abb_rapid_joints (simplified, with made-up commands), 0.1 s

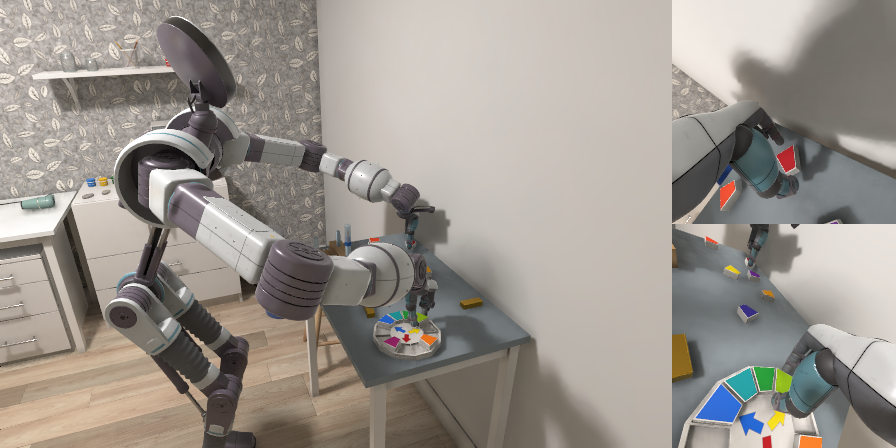R joints 103 51 -104 102 68 -32 14, 716 -151 38, 0 0 -100, 69 72 0, 23, tips 21 28 153, 22 87 155, 9 56 78. L joints 91 45 -84 86 41 -96 118, 793 371 36, -2 1 -100, -27 -96 0, 40, tips 21 -17 153, 21 -99 155, 9 -54 93. Torso joints 462. Base. Camera 440 -1241 828, 3 92 -40, 100 -4 -3
T_ROB_R: MoveAbsJ [103.0,51.0,-104.4,101.9,67.9,-32.0,14.3], v10, fine, tool0;
T_ROB_R: g_MoveTo 23.3;
T_ROB_R: Set_thumb [21.4,27.8,153.0];
T_ROB_R: Set_index [22.3,86.8,154.7];
T_ROB_R: Set_middle [8.9,56.2,78.2];
T_ROB_L: MoveAbsJ [91.4,44.9,-84.4,85.7,41.5,-95.7,117.6], v10, fine, tool0;
T_ROB_L: g_MoveTo 39.7;
T_ROB_L: Set_thumb [21.0,-16.6,153.2];
T_ROB_L: Set_index [21.4,-99.1,154.6];
T_ROB_L: Set_middle [8.9,-54.5,93.0];
Set_torso [462.0];
Set_base [0.0,0.0,0.0];

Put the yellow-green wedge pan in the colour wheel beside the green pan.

T_ROB_R: MoveAbsJ [103.1,51.0,-104.4,102.0,67.9,-32.1,14.3], v10, fine, tool0;
T_ROB_R: g_MoveTo 22.9;
T_ROB_R: Set_thumb [21.5,28.2,152.8];
T_ROB_R: Set_index [22.4,87.1,154.4];
T_ROB_R: Set_middle [9.0,56.2,78.1];
T_ROB_L: MoveAbsJ [90.8,44.7,-84.5,85.2,41.1,-95.1,117.8], v60, fine, tool0;
T_ROB_L: g_MoveTo 25.7;
T_ROB_L: Set_thumb [21.0,-27.2,153.2];
T_ROB_L: Set_index [21.9,-88.0,154.6];
T_ROB_L: Set_middle [8.9,-54.5,92.7];
Set_base [0.1,0.0,0.0];
